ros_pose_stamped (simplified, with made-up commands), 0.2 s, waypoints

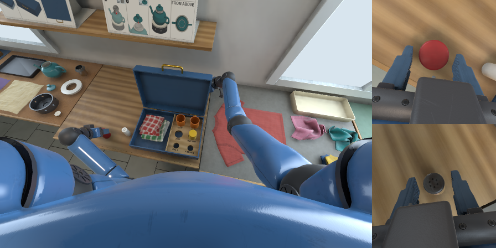R 727 -103 70, 33 58 -74, 87 -50 0, 52. L 401 492 73, 47 8 -88, 18 -98 0, 63. Base. Head 0 63. Camera 93 0 783, 45 0 -89, 0 -100 0
right_pose: {position: {x: 0.7267, y: -0.1028, z: 0.0705}, orientation: {x: -0.808, y: -0.469, z: -0.310, w: 0.179}}
right_gripper: {position: 0.0517}
left_pose: {position: {x: 0.4012, y: 0.4920, z: 0.0725}, orientation: {x: -0.966, y: -0.089, z: -0.243, w: 0.021}}
left_gripper: {position: 0.0630}
base: {forward: 0.0000, left: 0.0000, turn_left: 0.000}
head: {pan: 0.002, tilt: 1.099}

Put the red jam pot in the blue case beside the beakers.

right_pose: {position: {x: 0.7331, y: -0.0911, z: 0.0566}, orientation: {x: -0.808, y: -0.468, z: -0.310, w: 0.178}}
left_pose: {position: {x: 0.4083, y: 0.4935, z: 0.0581}, orientation: {x: -0.966, y: -0.089, z: -0.244, w: 0.022}}
left_gripper: {position: 0.0615}
base: {forward: 0.0000, left: -0.0001, turn_left: 0.000}
